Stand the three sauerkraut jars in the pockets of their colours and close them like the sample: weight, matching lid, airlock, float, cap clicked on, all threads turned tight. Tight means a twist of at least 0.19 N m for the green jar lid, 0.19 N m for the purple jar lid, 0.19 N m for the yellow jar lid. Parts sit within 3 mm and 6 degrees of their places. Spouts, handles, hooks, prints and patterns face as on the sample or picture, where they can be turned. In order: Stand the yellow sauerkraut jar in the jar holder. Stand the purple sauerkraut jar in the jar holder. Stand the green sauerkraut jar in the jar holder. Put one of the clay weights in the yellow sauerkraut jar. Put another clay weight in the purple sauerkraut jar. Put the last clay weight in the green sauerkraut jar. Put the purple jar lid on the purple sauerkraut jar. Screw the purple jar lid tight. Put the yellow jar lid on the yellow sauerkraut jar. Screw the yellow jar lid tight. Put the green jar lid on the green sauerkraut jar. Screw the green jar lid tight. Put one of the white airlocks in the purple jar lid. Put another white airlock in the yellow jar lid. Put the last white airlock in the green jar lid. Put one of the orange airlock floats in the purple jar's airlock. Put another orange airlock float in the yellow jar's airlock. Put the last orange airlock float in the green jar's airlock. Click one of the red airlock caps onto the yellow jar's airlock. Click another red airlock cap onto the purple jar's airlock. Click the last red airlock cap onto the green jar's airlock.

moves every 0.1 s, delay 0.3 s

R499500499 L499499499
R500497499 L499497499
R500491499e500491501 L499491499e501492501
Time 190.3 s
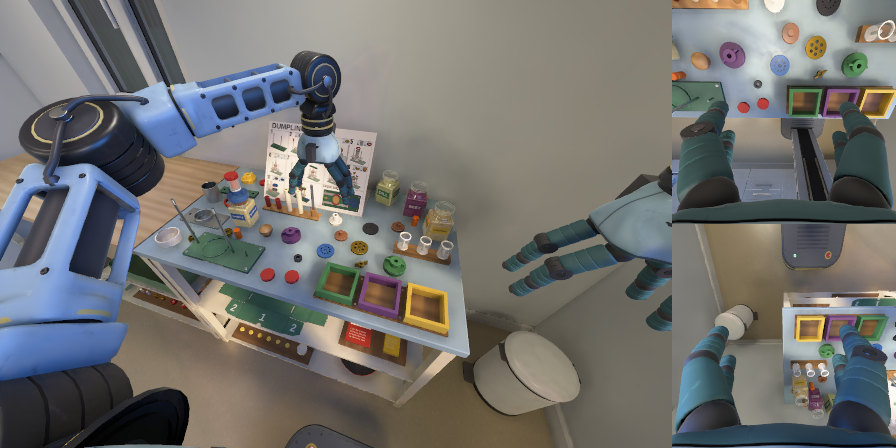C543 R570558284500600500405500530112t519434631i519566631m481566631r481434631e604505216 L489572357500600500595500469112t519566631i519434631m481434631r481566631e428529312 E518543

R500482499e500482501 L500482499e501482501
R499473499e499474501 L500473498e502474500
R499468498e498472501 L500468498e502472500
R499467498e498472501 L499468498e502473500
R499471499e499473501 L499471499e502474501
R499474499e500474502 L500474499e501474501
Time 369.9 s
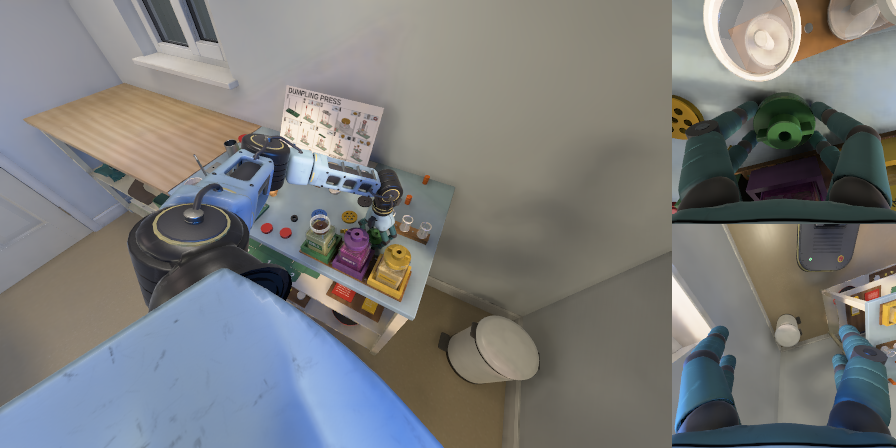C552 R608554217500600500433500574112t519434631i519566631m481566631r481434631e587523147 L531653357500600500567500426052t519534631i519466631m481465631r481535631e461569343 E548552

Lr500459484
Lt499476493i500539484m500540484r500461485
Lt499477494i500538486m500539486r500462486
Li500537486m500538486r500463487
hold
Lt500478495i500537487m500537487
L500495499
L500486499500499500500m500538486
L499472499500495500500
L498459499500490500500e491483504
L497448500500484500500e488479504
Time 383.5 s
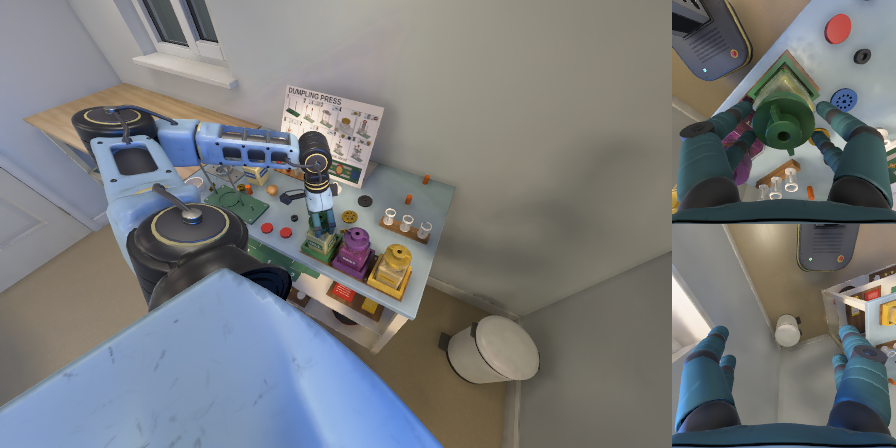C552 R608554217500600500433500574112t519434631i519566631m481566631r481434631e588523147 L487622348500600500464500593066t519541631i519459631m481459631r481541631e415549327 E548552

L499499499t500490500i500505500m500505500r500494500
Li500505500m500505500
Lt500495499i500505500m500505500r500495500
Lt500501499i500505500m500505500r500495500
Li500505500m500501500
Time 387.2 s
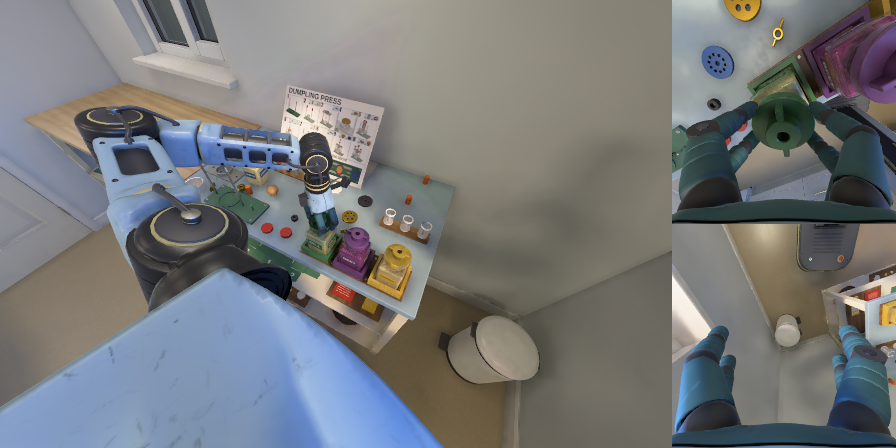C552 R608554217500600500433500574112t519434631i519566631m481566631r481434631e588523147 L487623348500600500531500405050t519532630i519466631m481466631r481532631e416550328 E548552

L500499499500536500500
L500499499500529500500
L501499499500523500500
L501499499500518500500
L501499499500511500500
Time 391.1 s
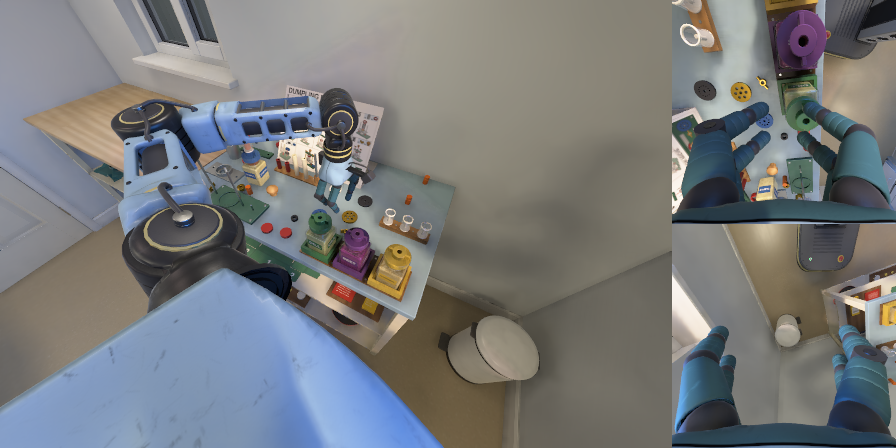C552 R608554217500600500433500574112t519434631i519566631m481566631r481434631e588523147 L500604352499600500441499419036t519529630i519476630m481476630r481524630e424551334 E548552

L557532514i500501500m500501500r500499500
L557532514501501499500t500493498i500510498m500510498r500490498
L557532514t500495499i500504500m500504500r500496500
L554531513501501499500t500492498i500510498m500510498r500490498
L549529512501501499500t500499501i500499501m500499501r500501501
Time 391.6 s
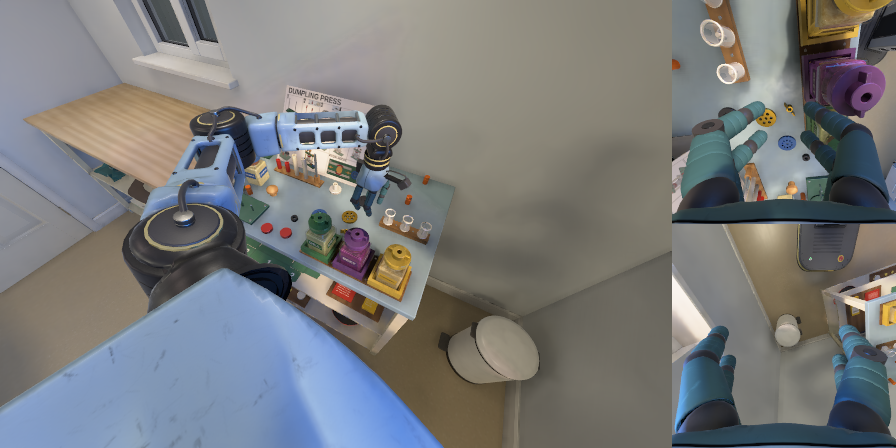C552 R608554217500600500433500574112t519434631i519566631m481566631r481434631e588523147 L523615358499600499440499420038t519528631i519473631m481473631r481527631e446558343 E548552

L539523509t500495499i500509498m500509498r500491498
L528517507501501499500t500502501i500497501m500497501r500503501
L516510504
hold
Li500497501m500497501r500503501
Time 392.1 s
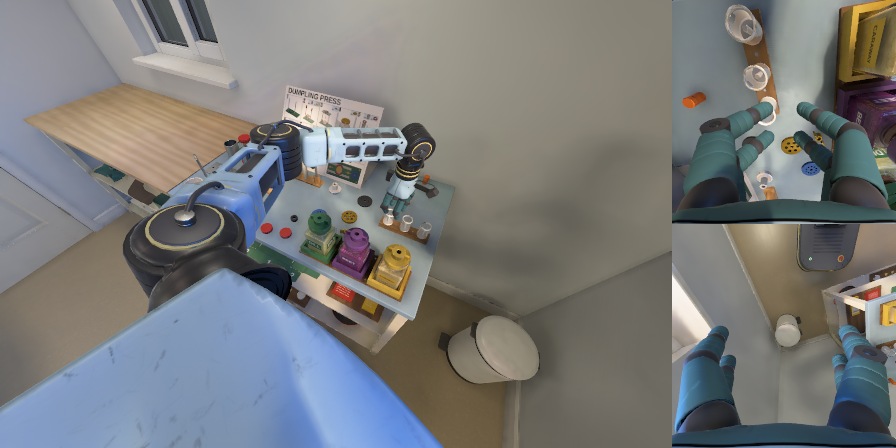C552 R608554217500600500433500574112t519434631i519566631m481566631r481434631e587523147 L543626363499600499439499421021t519520630i519482629m481483630r481517630e468564344 E548552

hold
hold
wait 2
L506505500
L513510501
L520517501
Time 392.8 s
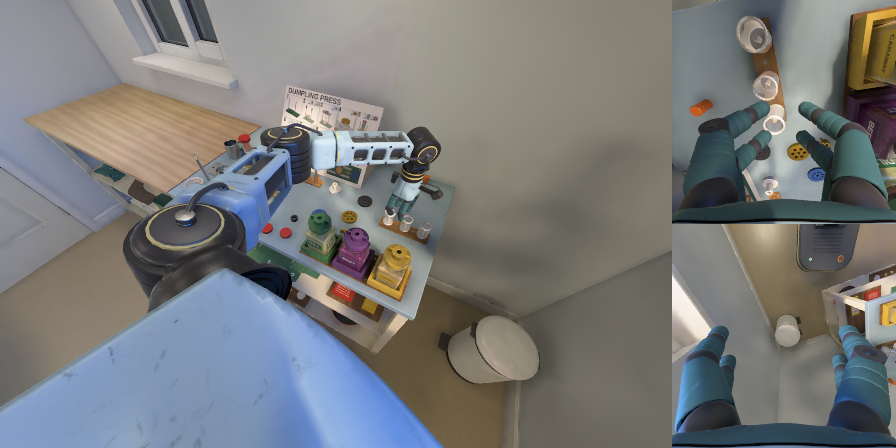C552 R608554217500600500433500574112t519434631i519566631m481566631r481434631e587523147 L547628364500600500438500421029t519522631i519478631m481478631r481522631e473565343 E548552

L522521501
L520524501
L514525500501500499500
L507523500
L502520500
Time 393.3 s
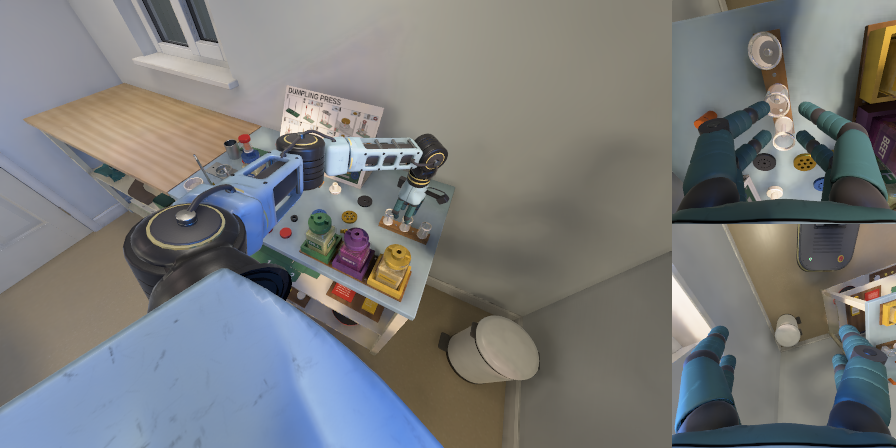C552 R608554217500600500433500574112t519434631i519566631m481566631r481434631e587523147 L554635364500600500438499421029t519523631i519478631m481478631r481522631e482568340 E548552

L500513500
hold
hold
hold
Lt500495500i500506500m500506500r500494500
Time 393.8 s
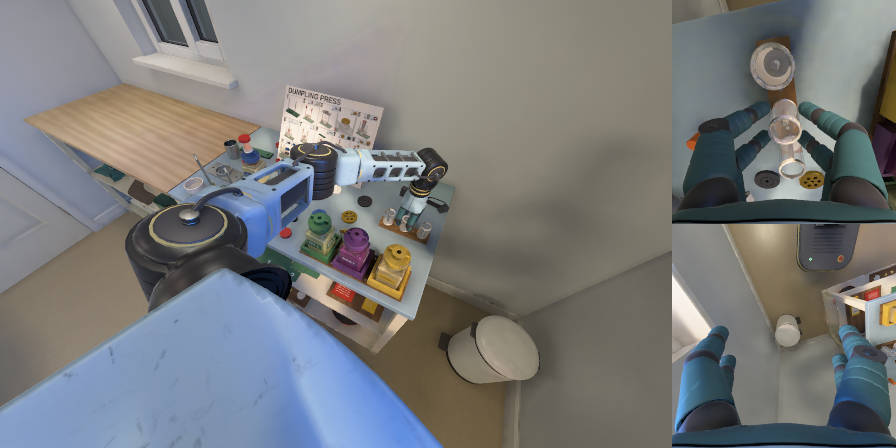C552 R608554217500600500433500574112t519434631i519566631m481566631r481434631e587523147 L556643365500600500438500421029t519523631i519478631m481478631r481522631e486570338 E548552

Lt500489500i500512500m500512500r500488500
Lt500491500i500509500m500509500r500491500
Lt500495499i500508498m500508498r500492498
Lt500491496i500515493m500516493r500484493
Lt500485493i500524487m500525487r500476487
Lt500485492i500524487m500524486r500476486
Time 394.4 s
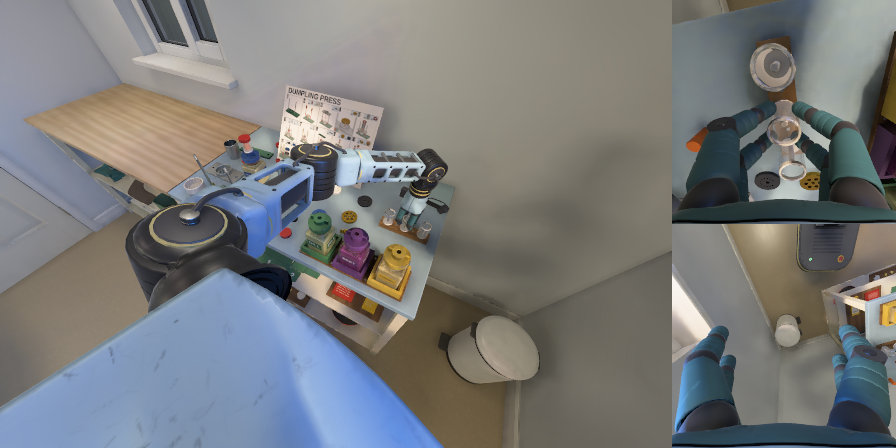C552 R608554217500600500433500574112t519434631i519566631m481566631r481434631e587523147 L556643365500600500438501421013t519515631i519485631m481485631r481515631e486571338 E548552

Lt500487493m500522487r500477487
Lt499488494m500521488
Lr500478488
hold
hold
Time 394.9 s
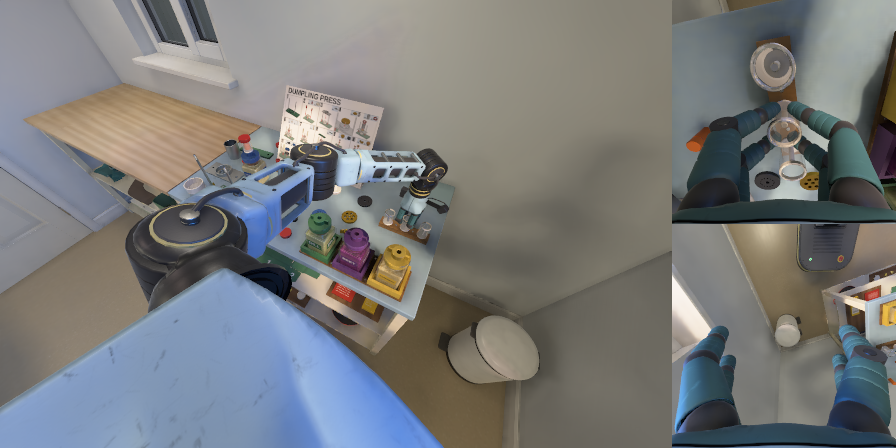C552 R608554217500600500433500574112t519434631i519566631m481566631r481434631e587523147 L556643365500600500438501421006t520511629i519489630m481490629r481512630e486571338 E548552

L499491499
L498481499
L496468498
L492460496
L482452491
